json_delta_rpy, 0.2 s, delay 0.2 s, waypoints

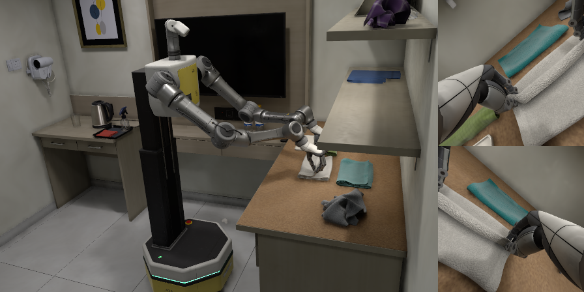R 787 -12 55, 0 0 -100, 100 8 0, 3, tips 18 49 133, 24 68 135, 6 67 136, -11 63 131. L 788 216 52, -1 0 -100, -100 9 1, 0, tips 17 -44 134, 30 -56 135, 6 -59 136, -12 -52 131. Base. Camera 1053 -1789 887, -37 85 -36, 92 37 -7

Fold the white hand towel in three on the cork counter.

{"right": {"position": {"x": -0.1, "y": -0.2, "z": 0.3}, "rotation": {"roll": 0.0, "pitch": -0.3, "yaw": 0.0}, "grip": 0.00, "thumb": {"thumb_x": -2.0, "thumb_y": -5.5, "thumb_z": -2.0}, "index": {"index_x": 0.5, "index_y": 0.0, "index_z": -1.0}, "middle": {"middle_x": 0.0, "middle_y": 2.0, "middle_z": -1.5}, "ring": {"ring_x": 0.0, "ring_y": 9.7, "ring_z": 0.0}}, "left": {"position": {"x": 0.0, "y": 0.1, "z": -0.1}, "rotation": {"roll": 0.2, "pitch": -0.3, "yaw": -0.1}, "thumb": {"thumb_x": -1.0, "thumb_y": 0.9, "thumb_z": -2.5}, "index": {"index_x": -5.9, "index_y": -8.8, "index_z": -0.4}, "middle": {"middle_x": 0.5, "middle_y": -7.0, "middle_z": -1.5}, "ring": {"ring_x": 0.0, "ring_y": -14.7, "ring_z": 1.1}}}
